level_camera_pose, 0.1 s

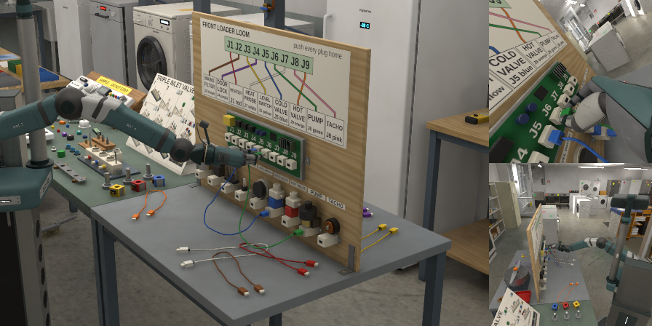R 36 737 2182, 79 15 60, 59 10 -80, 5, tips 15 32 123, 16 59 125, 7 45 63. Base. Camera 995, 0 33 94, 100 1 0
R509684795579515560559510420005t500500500i500500500m500500500 B500500500

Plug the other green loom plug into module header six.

R509684796579514560559510420000t503515495i503482493
